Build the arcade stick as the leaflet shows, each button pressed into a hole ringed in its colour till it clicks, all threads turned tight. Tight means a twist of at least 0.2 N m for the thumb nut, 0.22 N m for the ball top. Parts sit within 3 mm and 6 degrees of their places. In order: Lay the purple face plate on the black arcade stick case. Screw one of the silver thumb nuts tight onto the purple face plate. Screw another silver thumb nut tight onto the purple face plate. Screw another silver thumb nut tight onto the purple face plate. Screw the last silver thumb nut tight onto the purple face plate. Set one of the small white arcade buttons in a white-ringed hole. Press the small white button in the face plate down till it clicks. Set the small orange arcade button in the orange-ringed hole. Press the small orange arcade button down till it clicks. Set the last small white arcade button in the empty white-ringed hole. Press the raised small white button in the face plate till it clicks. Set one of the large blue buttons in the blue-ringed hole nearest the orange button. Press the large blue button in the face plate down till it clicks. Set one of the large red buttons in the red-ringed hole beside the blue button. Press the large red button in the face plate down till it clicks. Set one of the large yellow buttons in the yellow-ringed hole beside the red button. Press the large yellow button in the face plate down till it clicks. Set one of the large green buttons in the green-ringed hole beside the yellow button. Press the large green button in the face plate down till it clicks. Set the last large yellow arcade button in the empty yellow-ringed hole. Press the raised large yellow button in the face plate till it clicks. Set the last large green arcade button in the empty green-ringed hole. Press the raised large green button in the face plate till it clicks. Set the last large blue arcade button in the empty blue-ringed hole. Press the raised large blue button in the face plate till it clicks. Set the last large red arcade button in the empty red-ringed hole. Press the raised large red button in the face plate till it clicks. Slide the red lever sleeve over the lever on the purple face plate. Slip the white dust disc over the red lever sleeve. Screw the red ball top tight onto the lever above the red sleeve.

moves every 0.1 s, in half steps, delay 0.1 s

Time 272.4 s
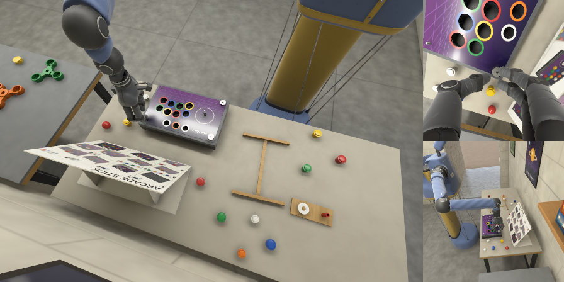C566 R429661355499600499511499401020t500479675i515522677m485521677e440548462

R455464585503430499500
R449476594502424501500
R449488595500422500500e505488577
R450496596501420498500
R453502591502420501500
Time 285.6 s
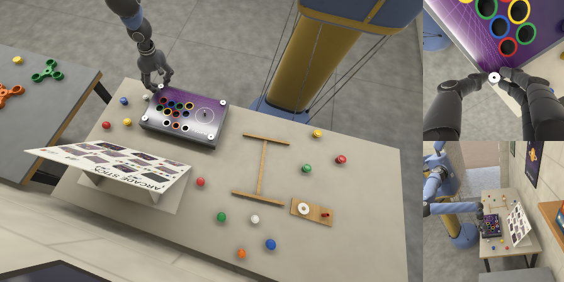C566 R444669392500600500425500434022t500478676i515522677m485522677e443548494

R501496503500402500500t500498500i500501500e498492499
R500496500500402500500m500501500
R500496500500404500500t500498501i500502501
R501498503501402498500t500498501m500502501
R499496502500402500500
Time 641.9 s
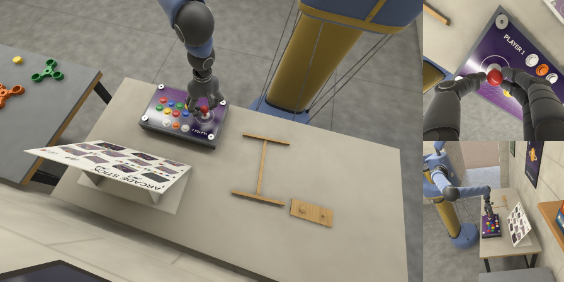C566 R494663355500600500402500478027t500475676i515524678m485525678e442531438

R503496499500578500500t500502499i500499499m500498499e499504502
R503498499499592502500t500505498i500496499m500495499
R503498499499598502500t500507497i500493498m500493498
R502498501500600500500
R500498500500602500500t500507498i500493498e499512506
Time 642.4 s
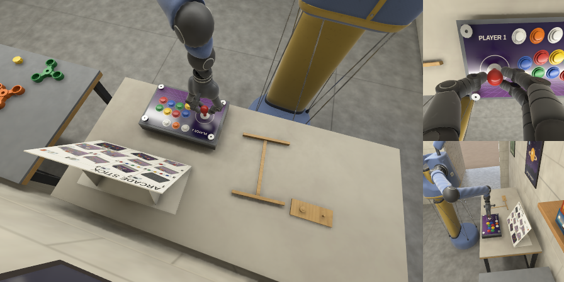C566 R494663355500600500417500556024t500476676i515524677m485523678e442534439

R500498500500602500500
R500496500499600502500i500494499
R500498500499600502500e500510504
R502498501500600500500
R500496500500600500500e498508504
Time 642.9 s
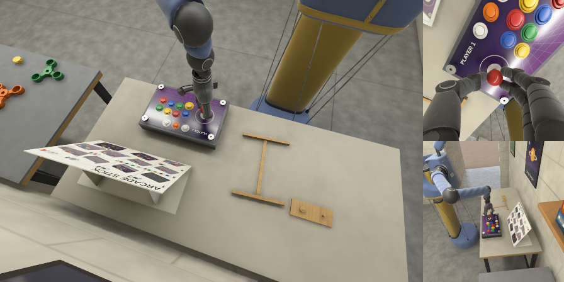C566 R493663355500600499494501600024t500476676i515523678m485523677e442536440

R499498502502602501500
R501498503501602503500
R501498503499602502500
R501498503500600500500e500508509
R501498503500600500500
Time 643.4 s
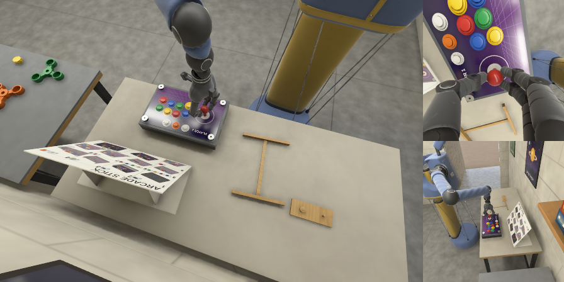C566 R493663355500600500576500565024t500476676i515523678m485523677e441538441

R503498503499600502500
R503498503499600502500
R503498503500600500500
R503498503500602500500e498504505
R503498503500600500500
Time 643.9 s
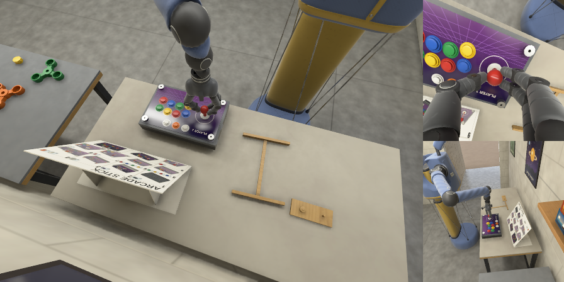C566 R493663355500600500598500479024t500476676i515523678m485523677e441540442

R503498503499598502500
R503498503499598502500e498506504
R505498504500596500500
R505498502500596500500
R505498502500596500500
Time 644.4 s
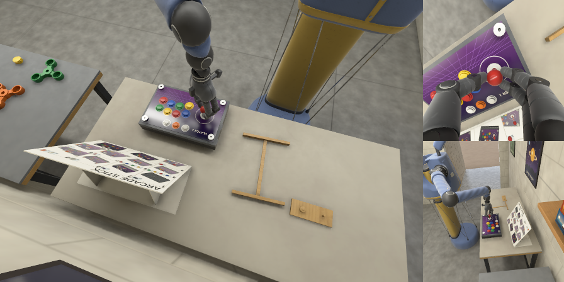C566 R493663356500600500546500411024t500476676i515523678m485523677e441542443

R505498502500596500500e500504500
R505498502500596500500
R504498500499596502500
R504498500500596500500
R504498500500584500500e501504498
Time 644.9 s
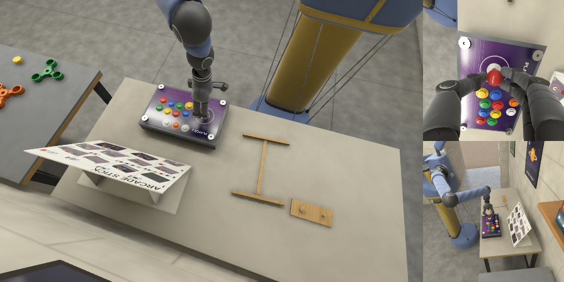C566 R494663356500600499462500408024t500477676i515523678m485523677e441544444

R504498500502568501500
R504498500502542501500
hold
hold
R502498501499496502500t500506498i500495498m500496499
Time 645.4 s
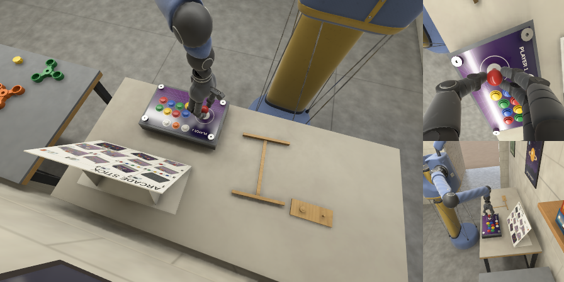C566 R494663356500600500434500425024t500477676i515523678m485523677e441544443

R502498501499490502500t500502499i500498499m500498499
R502498501500470500500t500499500i500501500m500501500
R502498501501450498500t500498500i500502500m500502500
R501498503500428500500t500497500i500503500m500504500e499496508
R501498503500412500500t500496500i500504500m500504500
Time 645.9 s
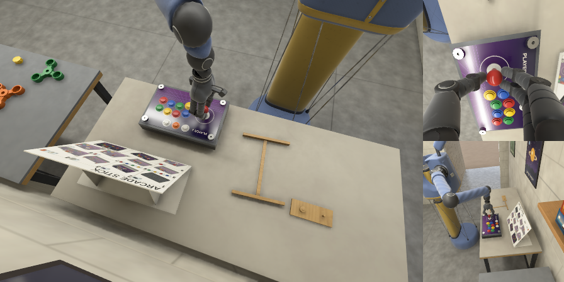C566 R494663356500600500463500407029t500474676i515526678m485525677e441544443

R502496501500406500500
R502496501500404500500t500498500e500492500
R500496500500402500500t500498500i500501500m500501500
R500496500501402498500i500501500
R502498501501404498500m500501500e500498500
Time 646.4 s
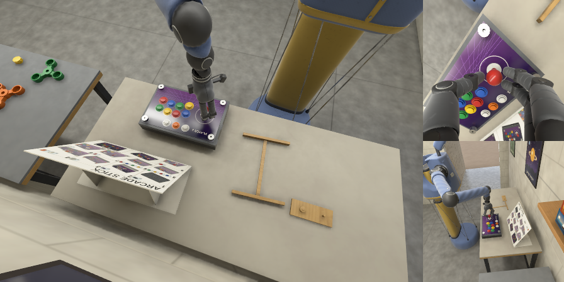C566 R493663356500600500548500412036t500470676i515529678m485528677e441542443

R502498501500402500500
R503496499500402500500e499492497
R503498499500402500500
R501496498500404500500
R502496501500404500500e499492502
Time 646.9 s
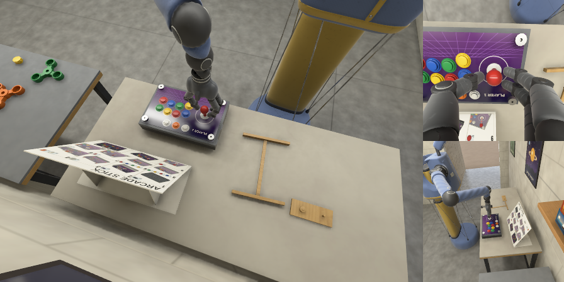C566 R493663355500600500598500482037t500469676i515529678m485529678e441540442

R503496499500404500500
R503496499500404500500
R504498500500404500500e501496498
R504498500500404500500
R504496500500402500500e502494496
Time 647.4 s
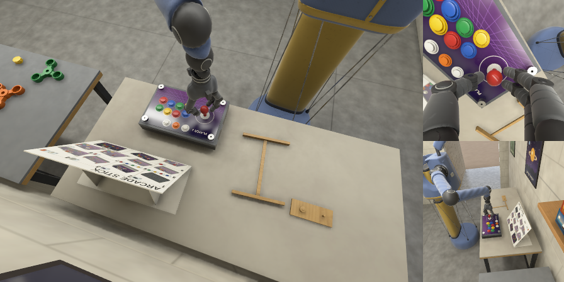C566 R493663355500600500576500565037t500469676i515529678m485529678e441538441

R504496500501402498500
R504496500501404498500e501494498
R504498500500402500500
R504496500498404499500e500490500
R504496502500402500500
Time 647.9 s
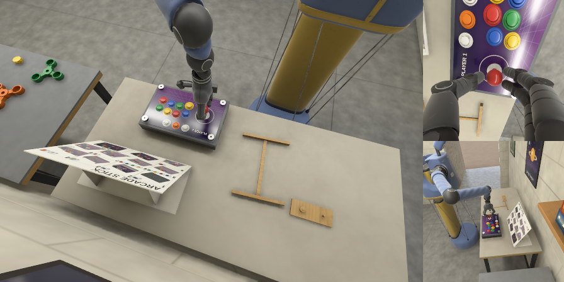C566 R493663355500600500498500600037t500469676i515529678m485529678e442536439

R504496502500402500500
R505502504500402500500e501498503
R504496502499404497500
R504496502501404498500
R504494502500402500500e501490498
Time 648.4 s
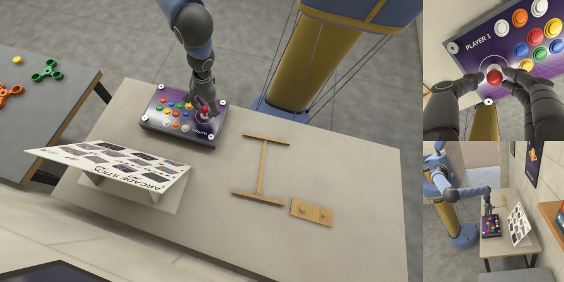C566 R494663355500600500427500568037t500469676i515529678m485529678e442534439

R505498504500404500500
R503496503500404500500
R503498503500406500500e499490502
R503498503500420500500
R504496502500438500500
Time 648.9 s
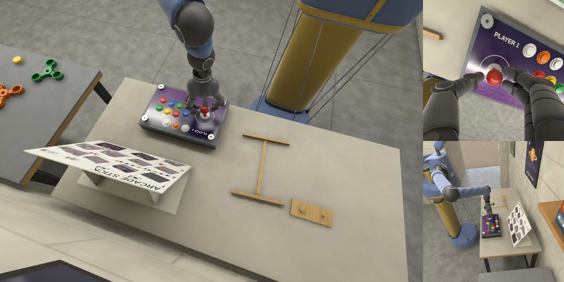C566 R494663355500600500402500482037t500469676i515529678m485529678e442531438

R504498502500464500500
R502496501
hold
hold
R504496502500502500500t500503500i500496500m500497500
R504496500500504500500t500509500m500491500
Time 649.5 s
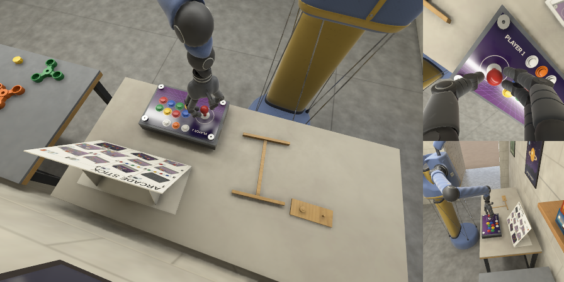C566 R494663355500600500406500467037t500469676i515529678m485529678e442531438

R503496499500508500500t500504500i500496500m500496500
R503498499500512500500t500504500i500496500m500496500
R502498501500532500500t500499500i500496500m500501500
R503496499500556500500i500496500
R503496499500578500500t500502500i500499500m500498500e501508503
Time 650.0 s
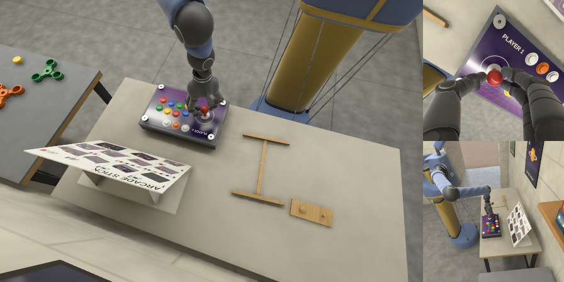C566 R494663355500600500401500484027t500474676i515523678m485525678e442532438

R504498500499592502500t500507498i500498499m500495499
R504498502499596502500t500509497i500495498m500493498
R503496499500598500500e498506505
R500498500500598500500i500492498m500493498
R500498500501600503500t500507498i500493498
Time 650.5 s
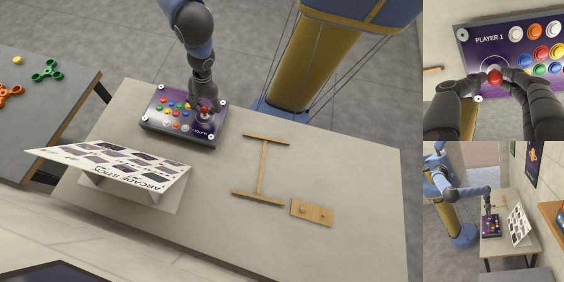C566 R494663355500600500422501563024t500476676i515523678m485524678e442534439

R502496501501600503500
R502498501500600500500e499510508
R502498501500598500500
R502496501499598502500
R502498501499598502500
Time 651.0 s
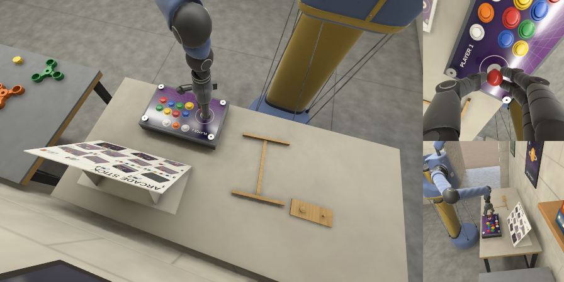C566 R493663354500600500492500600024t500476676i515523678m485523678e442536440

R502498501500598500500e500506504
R501498503502598501500
R502498501502598501500
R501498503499598502500
R501498503499598502500
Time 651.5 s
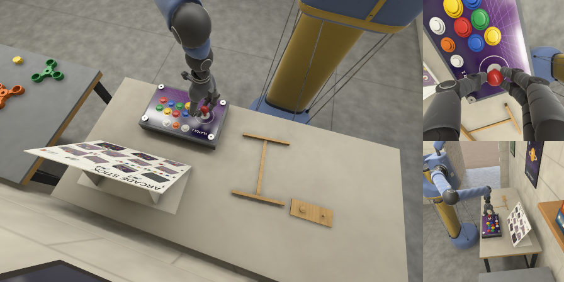C566 R493663355500600500579500561024t500476676i515523678m485524678e441539441

R503498503500598500500
R504498502500598500500
R504498502500588500500e498498504
R504498502500572500500
R504498502500546500500
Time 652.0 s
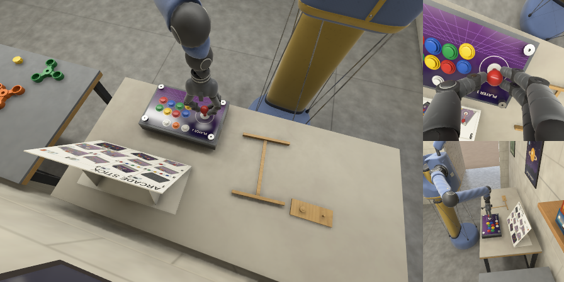C566 R493663355500600500598500481024t500476676i515523678m485523678e441540442

R502498501500520500500
hold
hold
R502498501500506500500t500510497i500492497m500492498
R502496501500514500500t500519493i500485495m500485495
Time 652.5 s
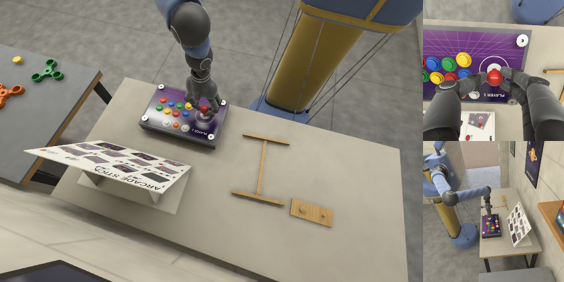C566 R493663355500600500594500467024t500476676i515523678m485523678e441541442

R502496501499528502500t500526489i500479492m500479492
R502498501499540502500e499502502
R504496500500546500500
R504496500500548500500t500523490
R503498499500548500500i500481492m500480493
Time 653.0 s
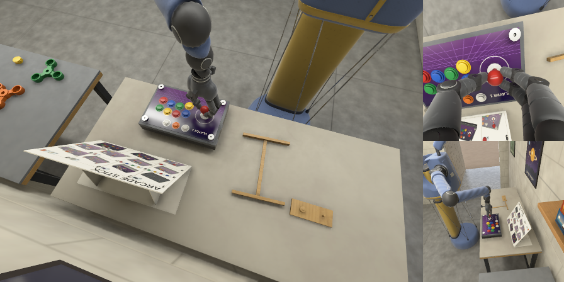C566 R493663356500600500580500440022t500478676i515522678m485523678e441541442

R502496501500548500500t500522491i500481493m500481493
R502496501500550500500e498500504
R503498499499550502500
R503496499499548502500t500521491i500482493
R503496499498548499500
